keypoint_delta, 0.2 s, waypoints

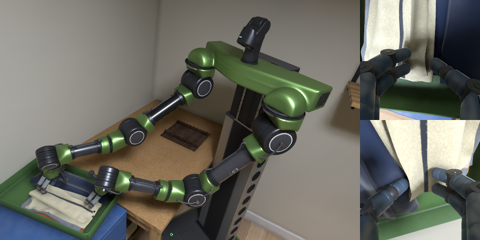R -477 882 749, -36 93 -6, -35 -19 -92, 29, tips 0 -24 146, 12 23 146, -12 22 147. L -260 874 692, -47 89 0, 35 18 92, 23, tips 0 21 145, 12 -20 146, -12 -20 147. Base. Camera 939, 7 52 85, 99 -13 0

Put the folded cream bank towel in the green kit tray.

R501501500498500501498500501t500500500i500500500m500500500 L499501499502502505499500497t500500500i500499500m500499500 B500500500
